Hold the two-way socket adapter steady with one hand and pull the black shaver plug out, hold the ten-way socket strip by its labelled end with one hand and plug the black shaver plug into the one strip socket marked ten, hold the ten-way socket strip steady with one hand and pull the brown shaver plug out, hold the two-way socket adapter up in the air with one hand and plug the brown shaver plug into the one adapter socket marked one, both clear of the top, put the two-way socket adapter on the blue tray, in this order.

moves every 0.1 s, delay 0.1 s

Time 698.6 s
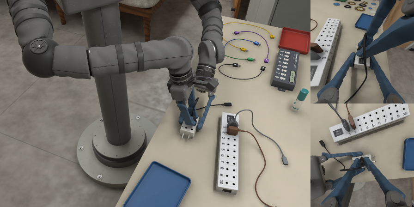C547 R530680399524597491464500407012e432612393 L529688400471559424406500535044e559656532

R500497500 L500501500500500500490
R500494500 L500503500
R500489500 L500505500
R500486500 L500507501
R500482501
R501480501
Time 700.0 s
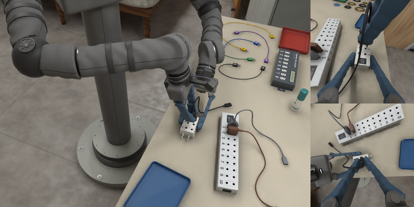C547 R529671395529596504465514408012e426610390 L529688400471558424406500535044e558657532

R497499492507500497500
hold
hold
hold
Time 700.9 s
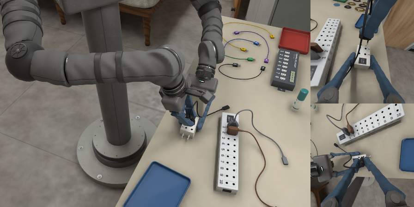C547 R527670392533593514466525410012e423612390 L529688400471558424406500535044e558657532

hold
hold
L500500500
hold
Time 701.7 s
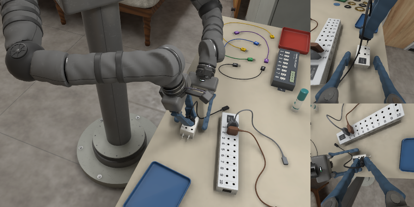C547 R527670392533593514466525410012e423612390 L530687401471559424406500535078e559656532

R504474490499501501500 L515464517501499500500
R507464481497502502500 L527463518502497499500
R512460466494504503500 L542472513504495499500
R517461453491505504500 L554482508506493498500
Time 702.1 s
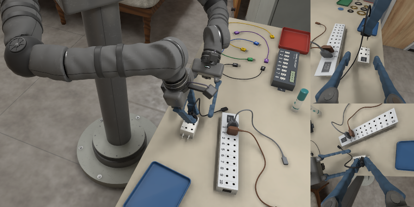C547 R529662388532594512464524410012e424608389 L535676406473560424406500533078e564652536

R520464443489506504500 L561492504508492498500
R521466438488507504500 L563496501508491498500
R520468440487507504500 L556504499507492498500
R519471445488507504500 L545511496506493498500
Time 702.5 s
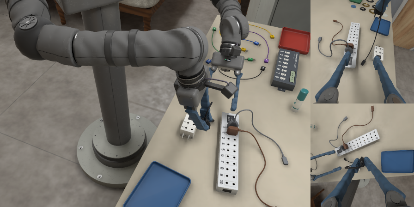C547 R535651370528596500458512410012e434596389 L554673407481566427403500525078e572644537

R516476456490505503500 L529516494
R511483467493504502500 L514517494
R507489480495502501500 L505512495
L501507497
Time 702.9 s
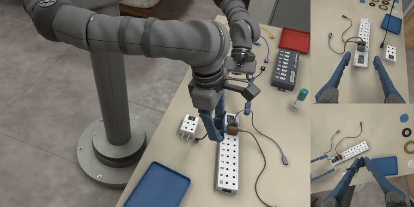C547 R539644357524596489453502412012e445587394 L563678406485569430402500521078e573642535

R502498496
hold
R500500499
L500500500
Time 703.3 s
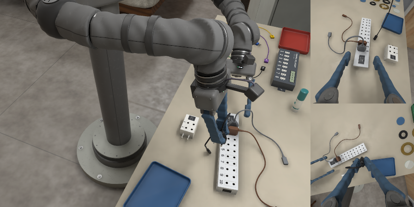C547 R540643355524596487452500412012e447585395 L563679405486569430402500520078e573643534

hold
hold
hold
hold
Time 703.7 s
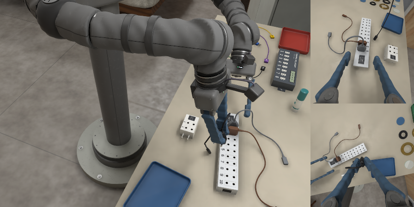C547 R540643355524596487452500412012e447585395 L563679405486569429402500520078e573643534

R500508500 L500507497
R500517500 L499513494e492509495
R500533500 L498520492
R500546500 L498523491
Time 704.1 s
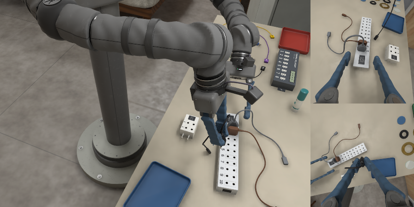C547 R540647355524596487452500412012e447588395 L563682404485569430402500520078e571645533

R500555501e500535504 L499522491
R500555500 L499519492
R500546500 L499513495
R500534500499501499500
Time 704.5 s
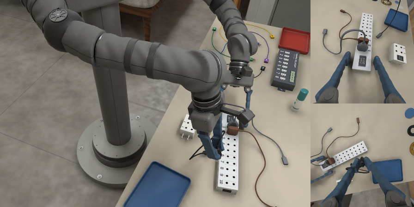C547 R540664355524596487452500412012e448598397 L563688401485569429402500520078e568648530

R500520500 L500503499
hold
R500503500500500500500
hold
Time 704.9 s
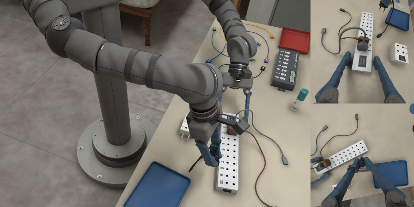C547 R540669355525596487452500413012e448601398 L563689401486569430402500520078e568648530

R500500500
hold
hold
hold
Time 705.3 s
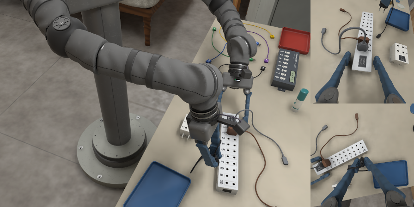C547 R540669355524596487452500412012e448601398 L563689401486569429402500520078e568648530

hold
L500500500500500500460
L500500500500500500460
L500500500500500500460
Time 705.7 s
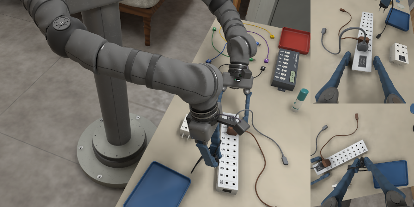C547 R540669355524596487452500412012e448601398 L563689401486569429402500520078e568648530

hold
L500500500500500500460
L500500500500500500460
L500500500500500500490
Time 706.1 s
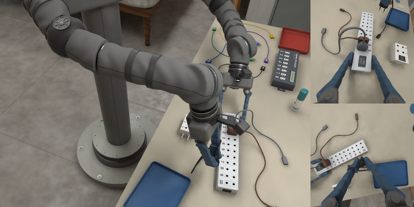C547 R540669355524596487452500412012e448601398 L563689401486569429402500520055e568648530

L500500500500500500490
R500501500 L500500501500501500490
R500502500 L501500501500503500500
R500504500 L502500503500507500500
R500506500 L504500505500512500500
R500508500 L505500506500516500500
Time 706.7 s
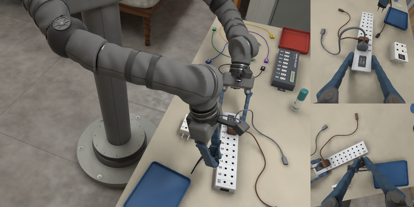C547 R540670355524596487452500412012e448601398 L563689401483569430403500525055e569647530

R500509501 L506500507501518500500
R500508501 L506500507501517500500
R500506501 L505500505501513500500
R500504500 L503500504500509500500
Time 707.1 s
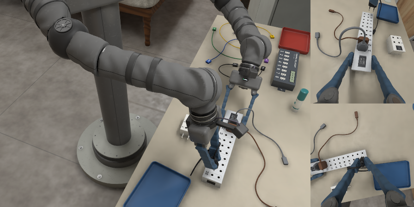C547 R540672355524596487452500412012e449602398 L565689403469569435410500543055e573643529

L502500502
hold
R501500500
hold
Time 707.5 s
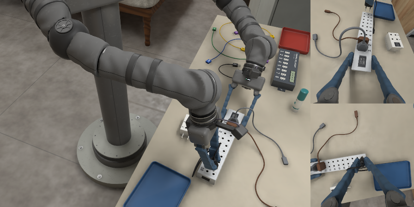C547 R540673355524596487452500412012e449603399 L565689404466569436412500548055e574641528

hold
hold
R500504500
R501508500499499501500
R501511500
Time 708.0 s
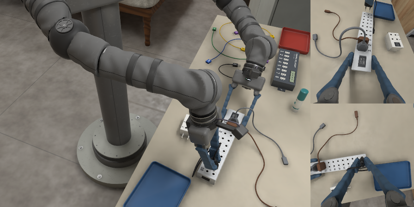C547 R540673355524596487452500412012e449603399 L565689404466569437412500548055e574641528

R501512500
R500511499
R500510500
R500507500
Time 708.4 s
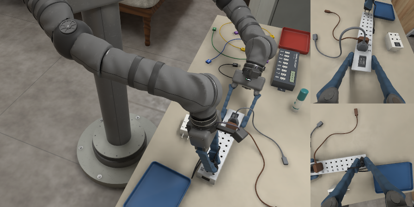C547 R540677355524596486453499412012e451605400 L565689404466569437412500548055e574641528

hold
hold
R500506500
R500511500
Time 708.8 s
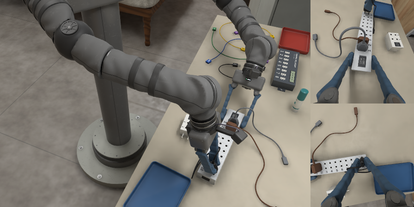C547 R541678355524596486453499412012e451605401 L565689404466569437412500548055e574641528

R501515500
R501518499
R501517499
R501519499
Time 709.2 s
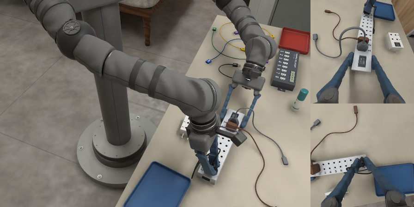C547 R541680355524596486453499412012e452606402 L565689404466569436412500547055e574641528

R500518500
hold
R499511500
R499506501
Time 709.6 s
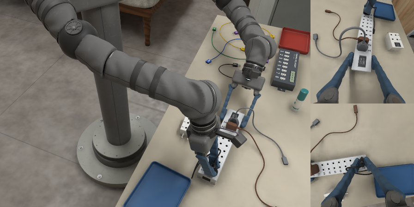C547 R541681355524596486453499412012e453606403 L565689404466569436412500547055e574641528

R498502501
R498499501
R498498501
hold
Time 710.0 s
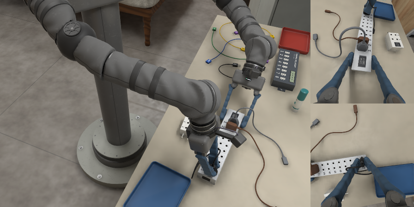C547 R541681355524596486452499412012e452606402 L565689404466569436412500548055e574641528

hold
hold
L500500500501500500500
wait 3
R500499500500500500540 L500500500500500500517
R500499500500500500540
R500499500500500500540
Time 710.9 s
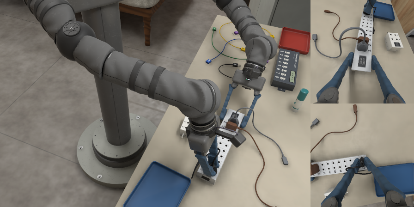C547 R540681355523596486452499412012e451606402 L565689404465569437412500548055e574641528

R500500500500500500540
R500500500500500500540
R500500500500500500540
R500500500500500500522
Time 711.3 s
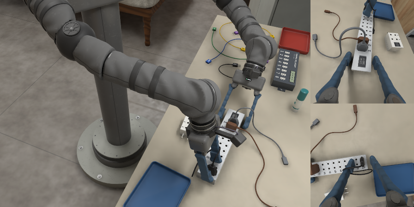C547 R541681355524596486452499412053e451606401 L565689404465569437412500548073e574641528

hold
hold
hold
hold
hold
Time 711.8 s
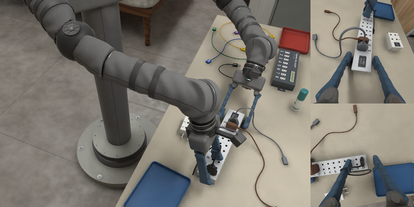C547 R541681355524596486452499412074e451606401 L565689404465569437412500548073e574641528

R499497501 L499499498
R497490502 L497498493
R493480506501502500500 L494497488499500500500
R486469513503505499500 L492498484498500501500
